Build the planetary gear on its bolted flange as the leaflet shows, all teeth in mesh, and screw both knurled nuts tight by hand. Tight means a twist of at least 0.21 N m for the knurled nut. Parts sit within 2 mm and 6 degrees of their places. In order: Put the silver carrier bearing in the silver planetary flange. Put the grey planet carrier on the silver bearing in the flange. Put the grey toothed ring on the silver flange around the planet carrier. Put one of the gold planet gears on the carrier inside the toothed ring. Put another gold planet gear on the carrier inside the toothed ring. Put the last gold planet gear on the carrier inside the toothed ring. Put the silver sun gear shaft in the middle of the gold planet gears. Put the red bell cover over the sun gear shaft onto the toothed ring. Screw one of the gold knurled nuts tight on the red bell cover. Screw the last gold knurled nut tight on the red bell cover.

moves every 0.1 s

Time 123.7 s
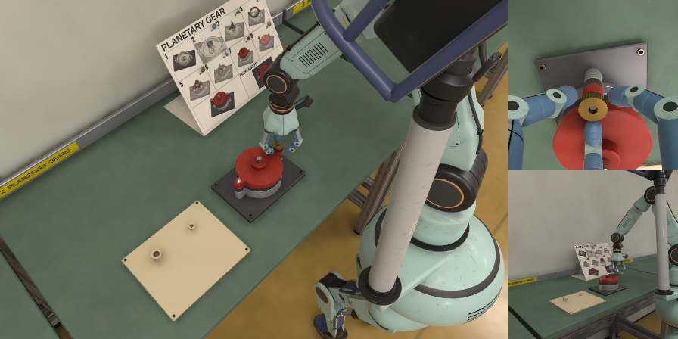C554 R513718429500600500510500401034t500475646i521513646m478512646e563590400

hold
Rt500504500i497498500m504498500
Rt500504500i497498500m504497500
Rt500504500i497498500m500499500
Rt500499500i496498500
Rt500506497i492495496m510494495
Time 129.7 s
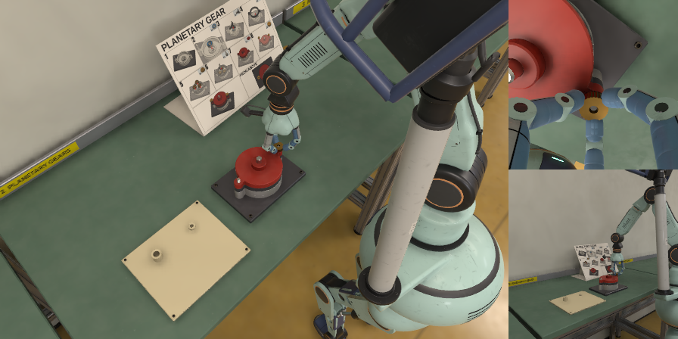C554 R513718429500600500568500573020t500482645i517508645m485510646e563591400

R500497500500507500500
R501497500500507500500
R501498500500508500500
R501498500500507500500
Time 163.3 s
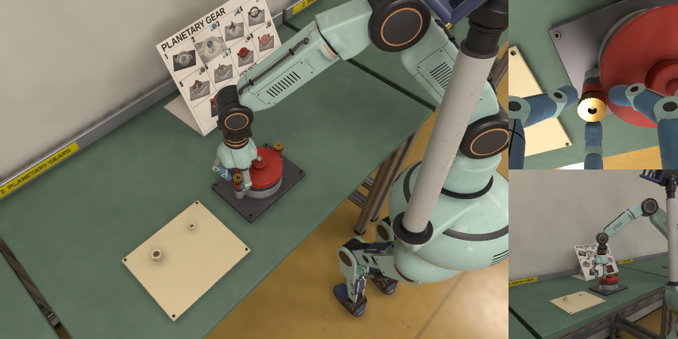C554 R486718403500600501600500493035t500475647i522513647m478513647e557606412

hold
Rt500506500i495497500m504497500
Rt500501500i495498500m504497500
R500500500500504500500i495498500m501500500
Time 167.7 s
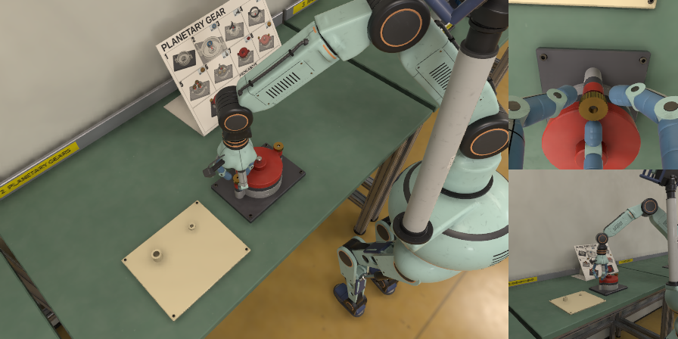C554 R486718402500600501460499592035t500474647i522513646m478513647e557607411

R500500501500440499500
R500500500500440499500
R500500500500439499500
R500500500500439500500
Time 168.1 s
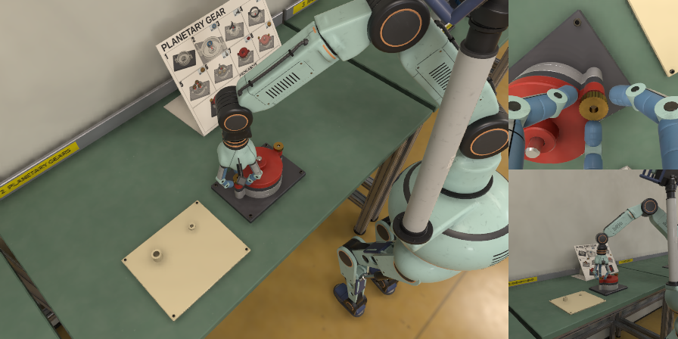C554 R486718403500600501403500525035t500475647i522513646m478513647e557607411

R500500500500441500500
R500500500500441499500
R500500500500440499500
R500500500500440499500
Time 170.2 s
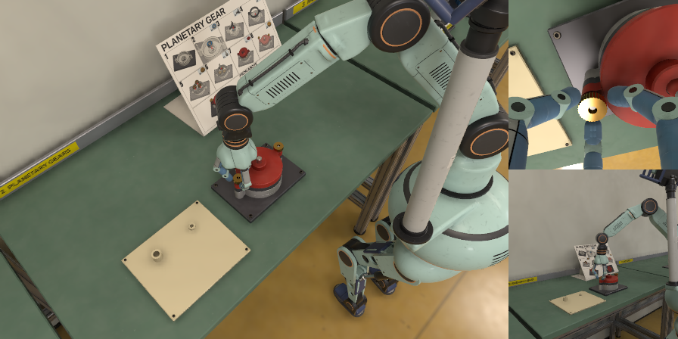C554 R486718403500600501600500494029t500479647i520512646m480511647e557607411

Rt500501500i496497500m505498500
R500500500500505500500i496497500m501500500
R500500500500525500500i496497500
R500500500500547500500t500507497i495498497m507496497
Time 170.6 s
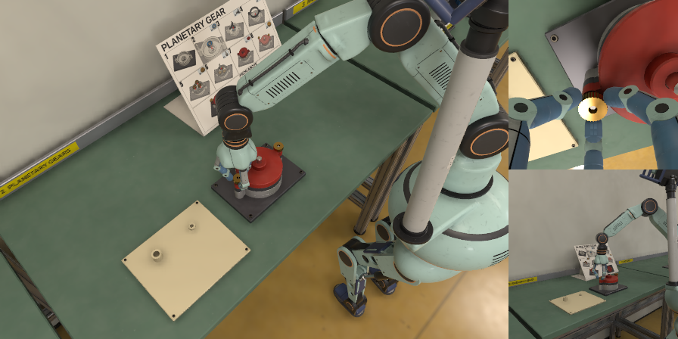C554 R486718403500600501597500478026t500479647i518509647m482511647e557607411

R500500500500557500500t500512495i489496494m512492494
R500500500500560501500t500515493i484493491m517488490
R500500500500560501500m517487490
R500500500500560500500t500513494i484493492
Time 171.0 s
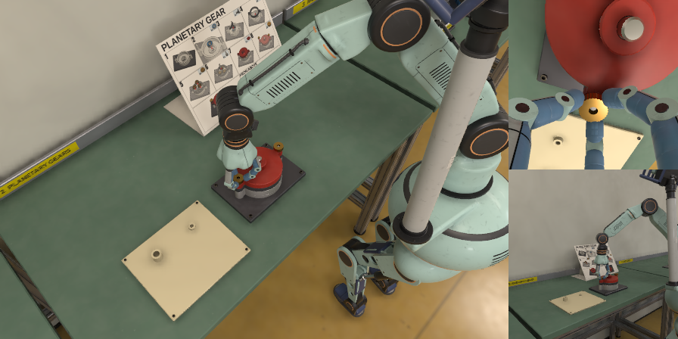C554 R486718403500600501546501411022t500482646i516509646m483511646e557606412

R500499500500561500500m516487491
R500499500500561500500
R500500500500560500500
R500500500500560500500
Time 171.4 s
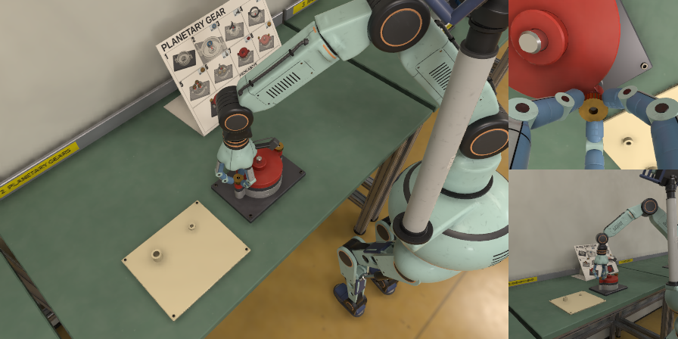C554 R486718403500600501458501409022t500482646i517509646m483511647e557607411

R500499500500559501500
R500499500500560501500i484494492m515486491
R499500501500560500500
R499500501500560500500
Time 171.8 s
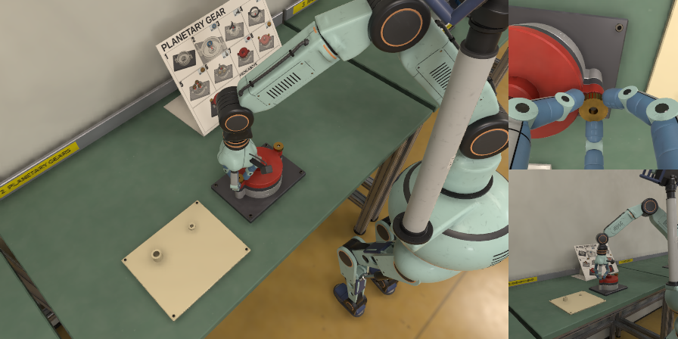C554 R486718402500600501403500475022t500482646i516509646m483511647e557607411

R500499501500560500500
R500499501500560500500
R500500501500561500500
R500500501500561501500i483495491m515486490
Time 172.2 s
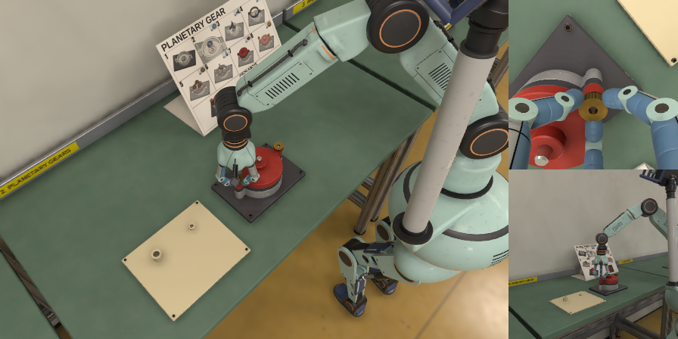C554 R486718402501600501420500560022t500481646i516509646m483511647e557607411

R501499501500560501500
R501499501500560500500
R501500501500560500500
R501499501500560500500
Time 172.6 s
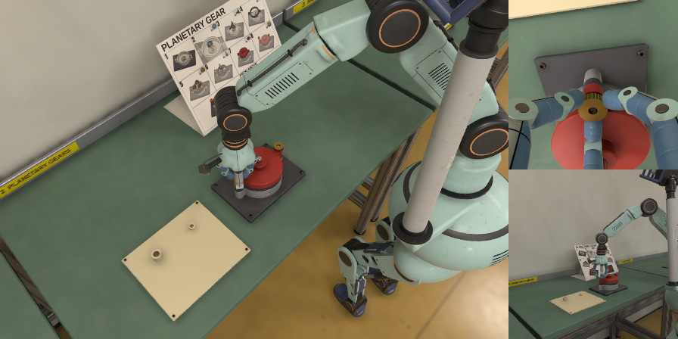C554 R485718402501600500498500600022t500481646i515510646m483510647e557607411

R502499501500559500500
R502500501501560500500
R502499500501561500500
R501499500500557500500i485494492
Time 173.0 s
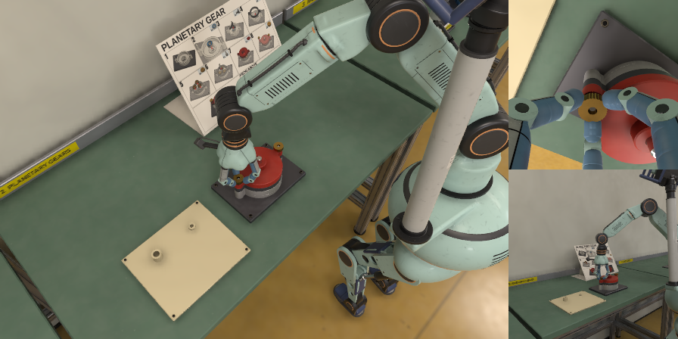C554 R485718403501600501576499565022t500481646i515510645m482510647e557607411

R501500500500536500500
hold
Rt500511495i487496494m514488492
Rt500513495i486495493m515487491
Rt500510496i489496495m512490493
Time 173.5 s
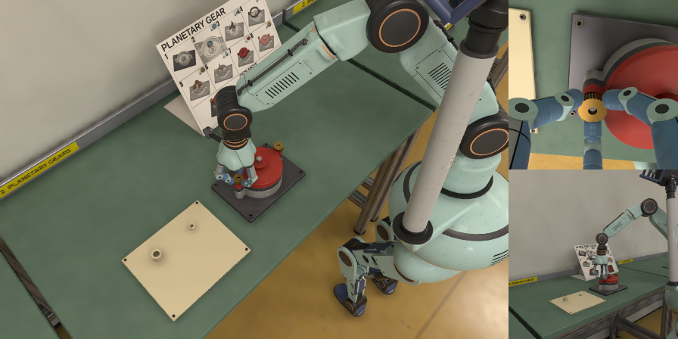C554 R485718403501600500593499538022t500481647i515510646m482509647e557607412

Rt500504498i496498498m504496498
R501499499500496500500t500499500i501501500m499501500
R501499499500476500500t500497500i503502500m497502500
R501500500500455500500t500496500i504502500m496502500
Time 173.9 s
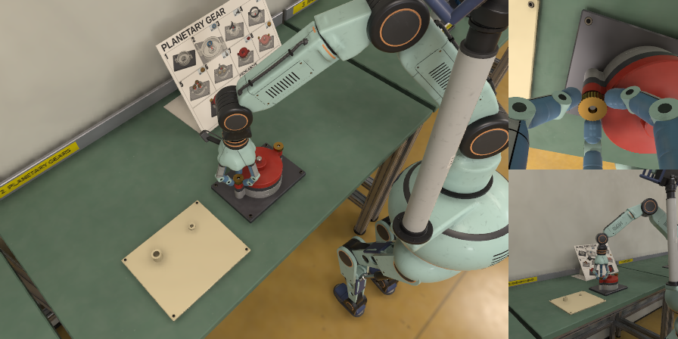C554 R486718403501600500581499559028t500478647i518511646m480511647e557607411

R500500500500446500500
R500500500500444500500i501501500m498501500
R500500500500444500500t500499500i501501500
R500500500500444499500t500499500m500501500
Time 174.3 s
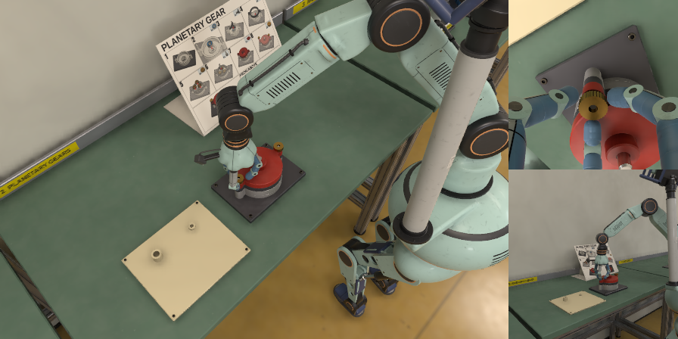C554 R486718403500600501510499599033t500476647i520512646m478512647e557606411

R499500500500443499500i502500501
R499500500500444500500
R500500500500444500500
R501500500500444499500
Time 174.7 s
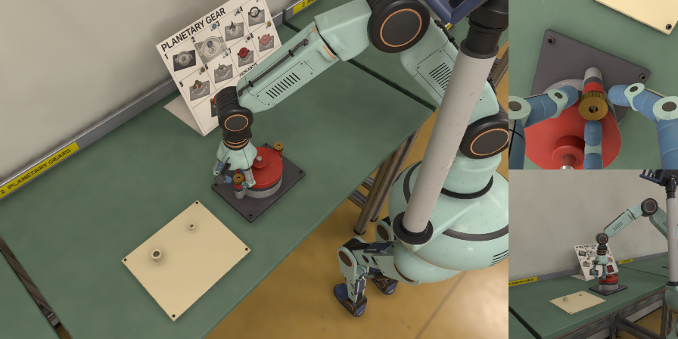C554 R486718403500600501432499573034t500475647i522512647m478513647e557607411

R500500500500444499500
R500500500500444500500
R500500500500443500500
R500500500500443499500
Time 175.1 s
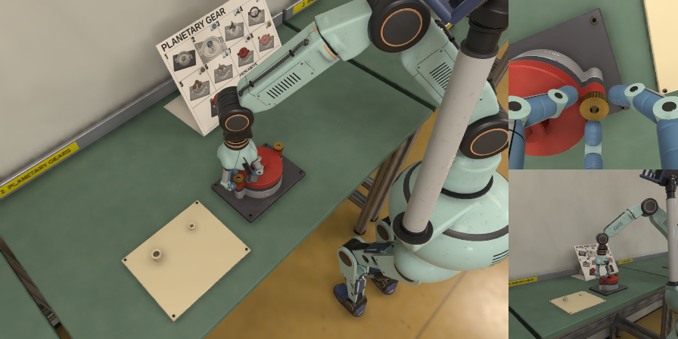C554 R486718403500600501400500498034t500475647i522512647m478513647e557606411

R499500500500444499500
R500500500500444500500
R500500500500444500500
R500500500500444499500
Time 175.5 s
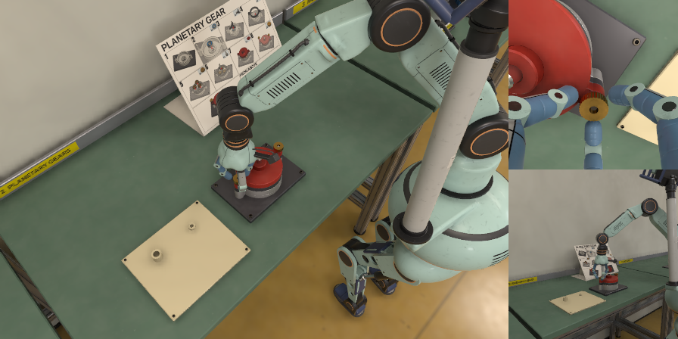C554 R486718403500600501435501424034t500475647i522512647m478513647e557606411

R500500500500444499500
R500500500500443500500
R500500500500444500500
R500500500500444499500
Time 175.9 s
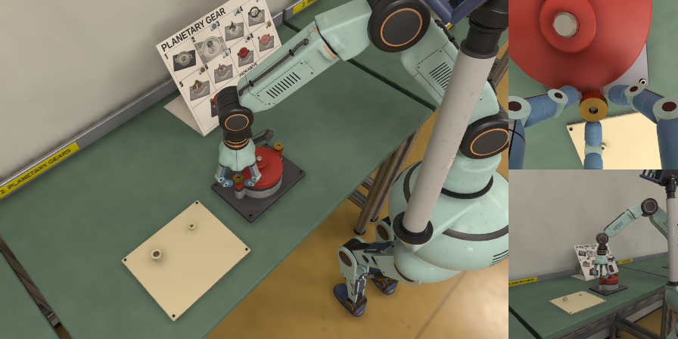C554 R486718403500600501514501401034t500475647i522512647m478513647e557606411

R500500500500443499500
R500500500500448500500
R500500500500466500500
hold
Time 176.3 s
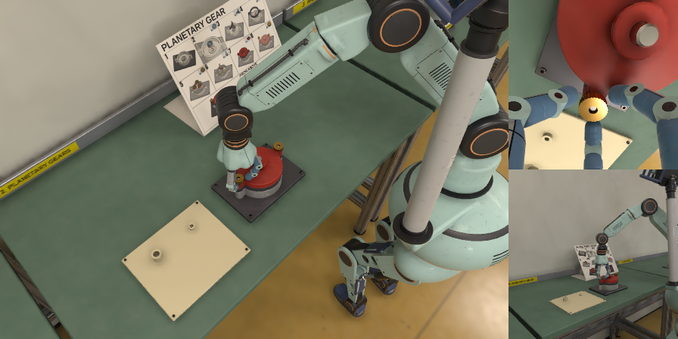C554 R486718403500600501567500426034t500475647i522512647m478513647e557607411

R500500500
hold
Rt500506500i495497500m505497500
hold
Rt500506500i495497500m505497500
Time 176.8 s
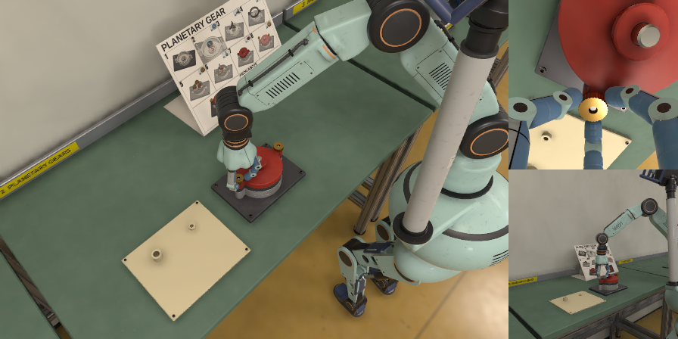C554 R486718403500600501568500426026t500480647i518510647m481511647e557607411

Rt500501500i495497500
Rt500507497i492496496m509495496
Rt500520489i476486484m525486484
Rt500527484i469483476m532482476
Rt500525485i470483478m530482477
Rt500525486m530482478
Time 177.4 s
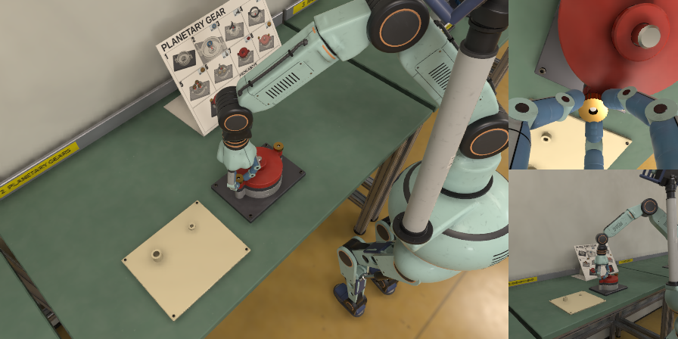C554 R486718403501600501568500426021t500482646i516509646m484510646e557607411

Ri471483479
hold
R500498500
hold
R500498499
Rt500527484i468482474m532479474
Rt500530481i464480470m535477470
Rt500533478i462478465m538476465
R500498500500513500500
R500498500500536501500
R500498500500552501500
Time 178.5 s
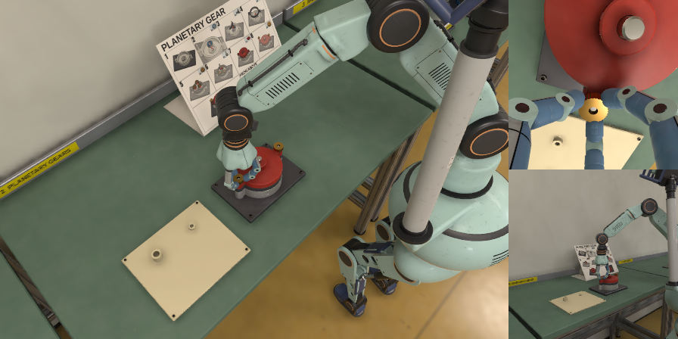C554 R486718403500600501547501412020t500482646i516508646m484511646e557607411

R500498500500557500500
R500498500500559500500
R500498500500559501500
R500497500500560501500i461480465m537474465
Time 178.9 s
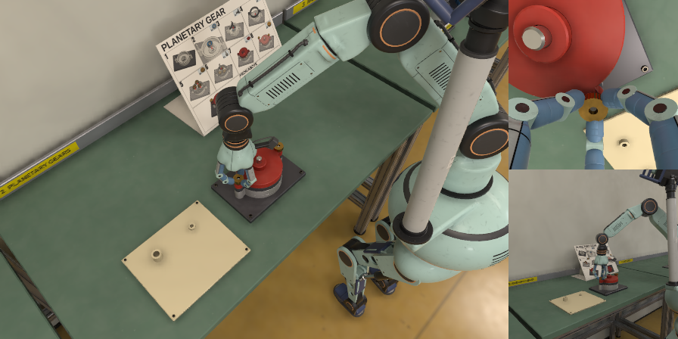C554 R486718402500600501463501407020t500482646i516508646m484511646e557607411

R500497500500558500500
R500498500500558500500
R500498500500559501500
R500497501500559501500
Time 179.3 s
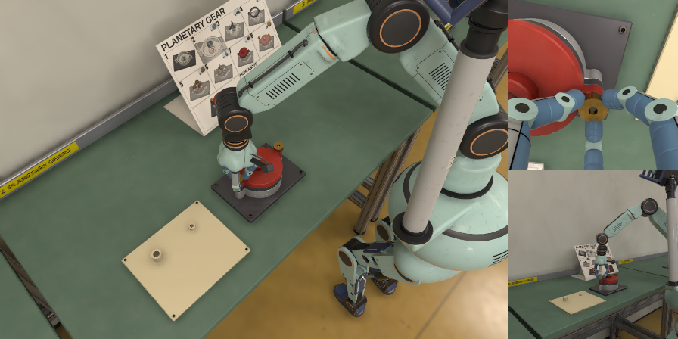C554 R486719402500600501405501469020t500482646i515509646m484510646e557607411

R500497501500558500500
R500498501500559500500
R500498501500558501500
R501497501500551501500
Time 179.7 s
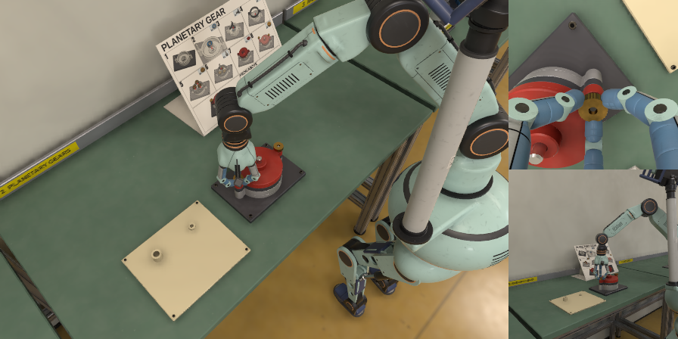C554 R486719402500600501415500553020t500482646i515508646m484510646e557607411

R501497501500537500500
R501497501500526500500
R501497501500519500500
R501497501500516500500
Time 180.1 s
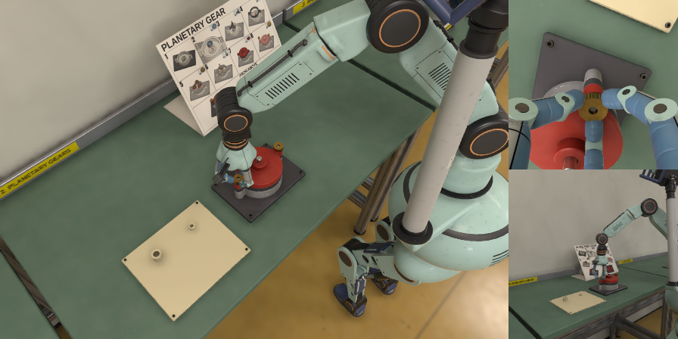C554 R485719402501600501445500584020t500482646i516508646m484510646e557607411

R501497501500514500500
R501497501500511500500
R501497501501508500500i461480466m536473465
R501497501501507500500
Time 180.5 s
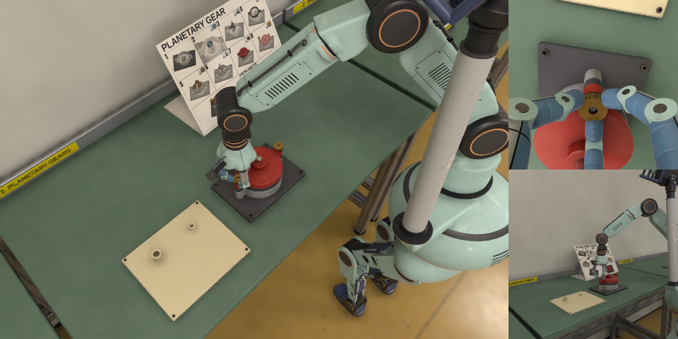C554 R485719402501600501461500592020t500482646i516508646m484510646e557607411

R501497500500507500500
R501497501500507500500
R501497501500507500500
R501497500500507500500
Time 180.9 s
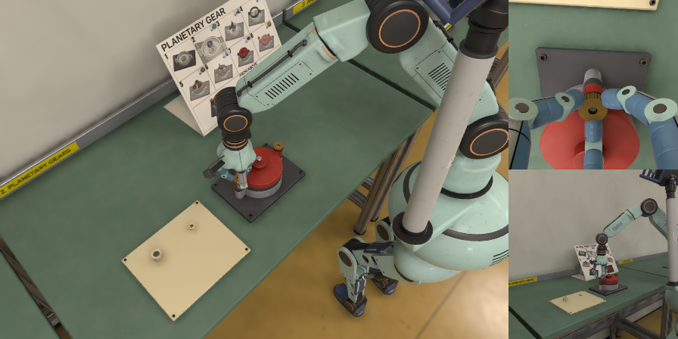C554 R485719402501600501471500596020t500482646i516508646m484510646e557607411

R501497500500507500500
R501497501500507500500
R501497501500507500500
R501497500500507500500
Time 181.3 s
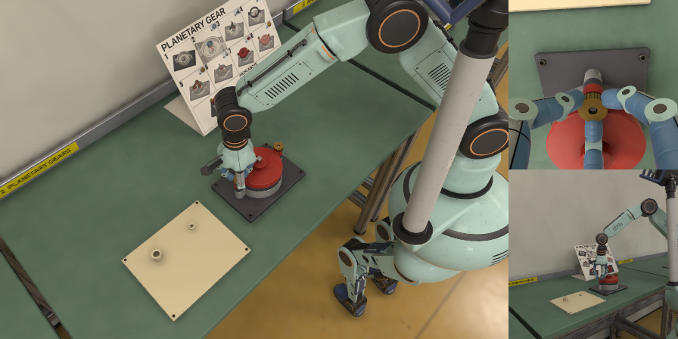C554 R485719402501600500481500598020t500482646i516508646m484510646e557607411

R501497500500507500500
R501497500500507500500
R501497500501507500500
R501497500501506500500
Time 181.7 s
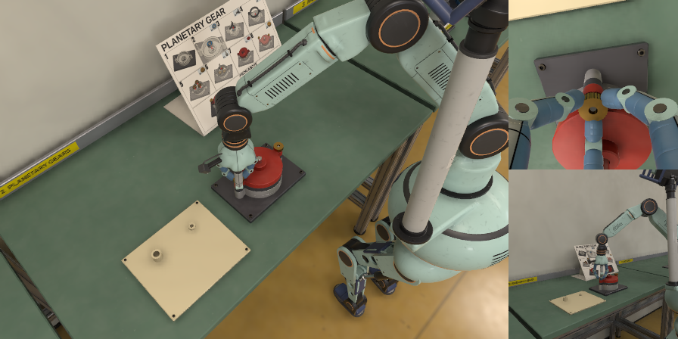C554 R485719402501600501490499600020t500482646i516508646m484510646e557607411

hold
hold
R501498501500503500500
R501498501500506500500
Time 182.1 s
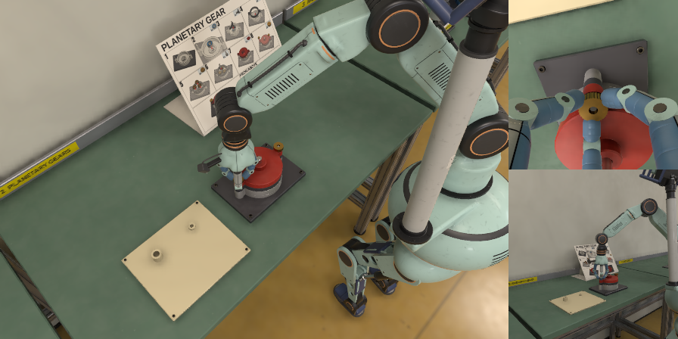C554 R485719402501600501494499600020t500482646i516508646m483508646e557607411

R501497500500508500500
R501497500500508500500
R501498500500507500500
R501498501500507500500
